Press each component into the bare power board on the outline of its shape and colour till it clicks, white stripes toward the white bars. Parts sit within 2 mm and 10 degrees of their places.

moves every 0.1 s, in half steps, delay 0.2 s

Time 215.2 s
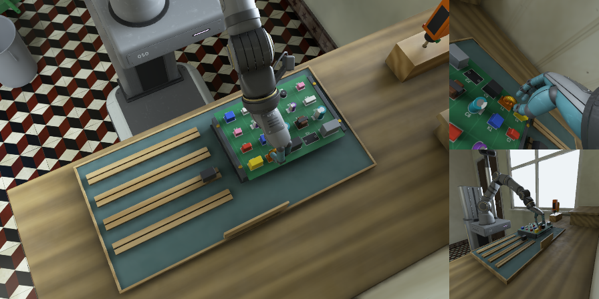C568 R524674323500600500542500409013t512526604i521551605m506552604e483592410

R384504468502496500500
R398516471500496500500m499502500
R421522478
R440524482
R466524489
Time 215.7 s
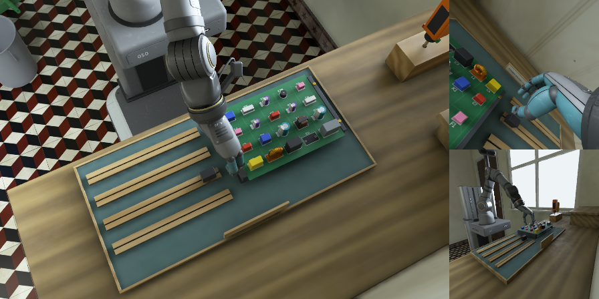C568 R501671317500600501544501410024t513521604i520558605m506558605e469587405

R481522494
R494516499
R498510500
hold
hold
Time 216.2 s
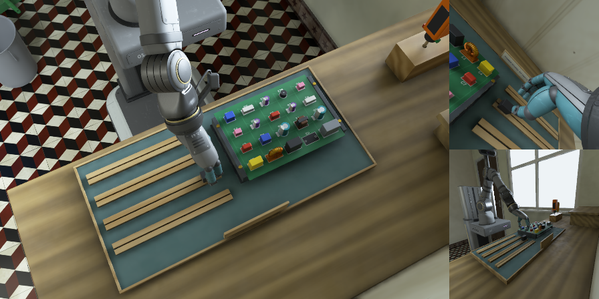C568 R493676314500600501545500411025t513521604i520558605m505558605e466587401

hold
R500514500500498500500
R500526500
R500540500
R498544500
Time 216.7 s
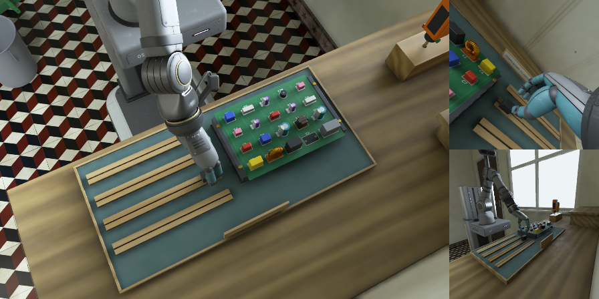C568 R493678315500600501545500411025t513521604i520558605m505558605e466588401

R498540500
R498532500t500503500i500498500m500497500
R498522500t500505500i500496500m500495500
R500512500i500496500
Rt500504500i500495500m500495500
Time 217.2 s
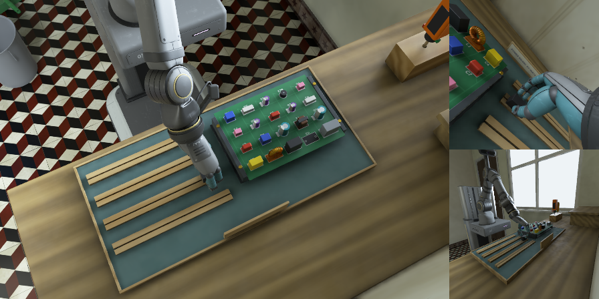C568 R493686315500600501545501411022t513522604i520557605m505557605e466589396

R500500500t500504500i500495500m500495500
R500494500t500499500i500495500m500497500
R500484500t500504499i499499499m500499499
R509462504t501510497i499498499m500497498
R525440509t501515495i499496498m500495497
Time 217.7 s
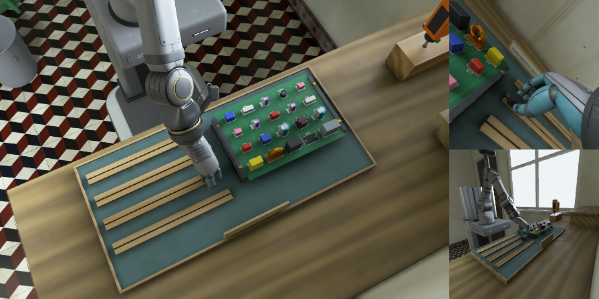C568 R493686315500600501546500411015t513524605i521552606m505552606e466590396

R555428520t501513496
R582426529i499493498m500494497e535490560
R604434538
R618444543
R625460546t501512496i499494498m499494498
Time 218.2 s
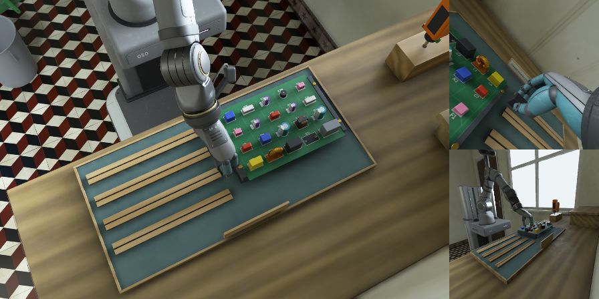C568 R503674318500600501546500411012t513527604i520552605m505552605e469587404

R629472547
R631488548500502500500
R629502547
R619520545
R603534538e567544524
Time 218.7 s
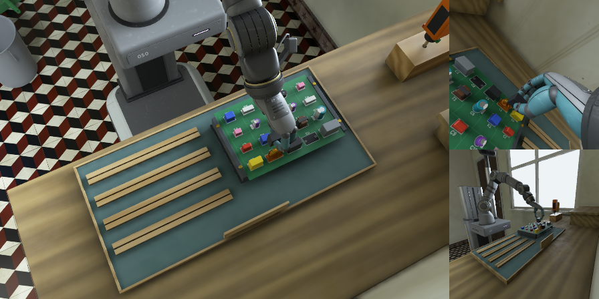C568 R529667328500600501545501411012t513527604i520552605m505552605e480590413

R572546527
R546548516
R521540506
R508530502
R500520500
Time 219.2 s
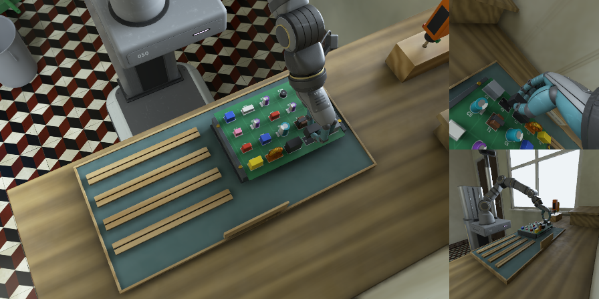C568 R547675334499600501545501411012t513527604i520552605m505552605e493598418

R498512500
R498506500
hold
hold
hold
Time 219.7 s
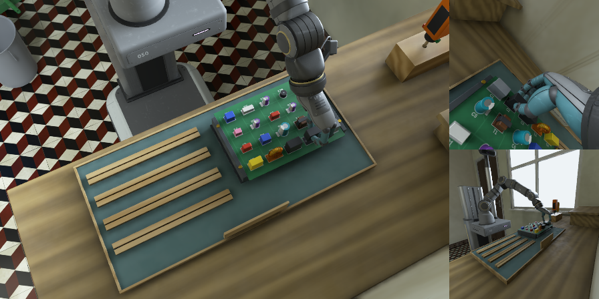C568 R547679335500600501545501411012t513527604i520552605m505552605e494600417

R498502498
R498506498
R498510498
R498510498
R498510498
R498508498
hold
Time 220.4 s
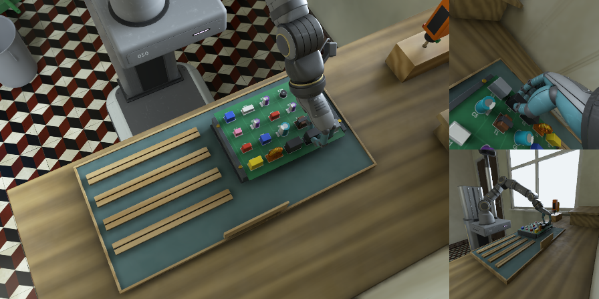C568 R547680335500600501545501411012t513527604i520552605m505552605e495600416

hold
hold
R498506500t501519493i498490497m500490496
R498512500t502526488i498487495m500487494
R498522500t503527488i498486495
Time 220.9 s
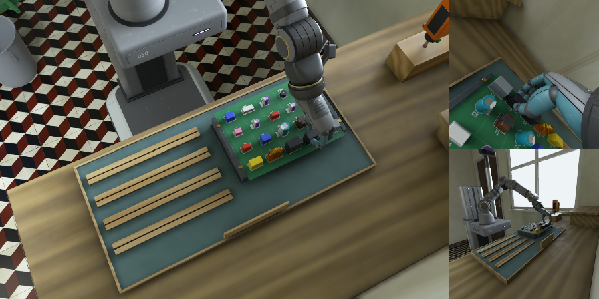C568 R547681334500600501545501411012t513527604i520552605m505552605e495601416

R498528502500500500500
R498530502
hold
hold
hold
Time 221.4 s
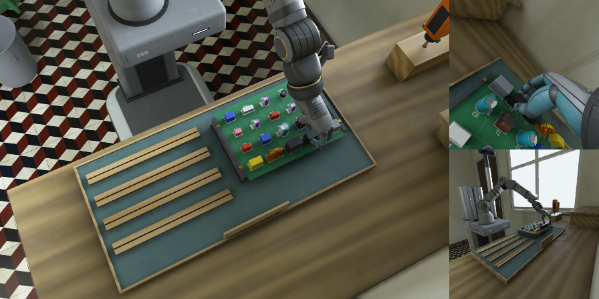C568 R547682334501600499545499411011t513528604i521551605m506551604e495601416

R498512500t502520492i498490497m499490496
R498500500t501507498i499497499m500496499
R498498500t500499500i500501500m500501500
Rt500499500i500501500
Rt500499500i500502500m500501500
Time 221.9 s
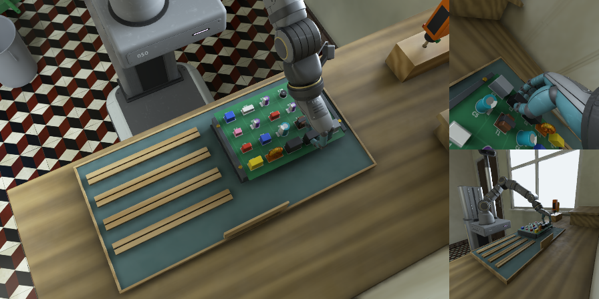C568 R547682334500600500545500411012t513527604i521552605m506552605e495601416

R500496500t500498500i500502500m500502500
R500482500
R498462500
R495436505t500499500
R492416511t500497500i500503500m500503500
R487404522t500491500i499509500m499509500
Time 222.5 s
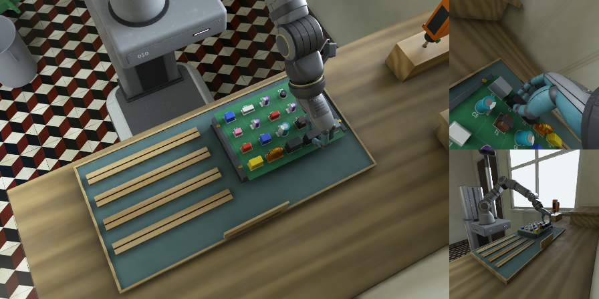C568 R547679335500600500545500411018t513524604i521555605m506555605e494600417

R484404529t500486500i499514500m499514500
R479414534t500487500i499512500m499512500
R478428536
R481446533i500503500
R484464529
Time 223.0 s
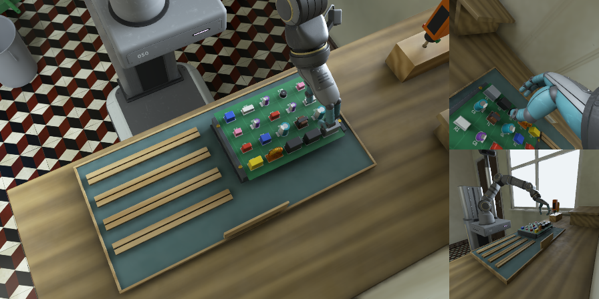C568 R545661339500600500545500411043t513512604i520567605m505567605e487593423

R487478522
R491488514
hold
hold
hold
